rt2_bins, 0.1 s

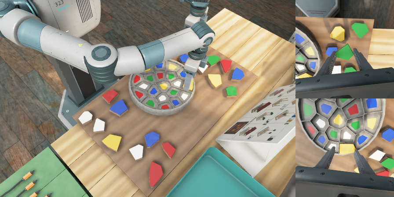R 630 181 91, 0 0 -100, -33 94 0, 67. L 484 373 94, 0 0 -100, -18 98 0, 61. Base. Camera 917 -363 879, -38 38 -84, 71 70 0

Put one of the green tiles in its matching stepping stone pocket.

0 137 110 128 128 128 100 121 132 115 128 128 128 128 153 128 128 128
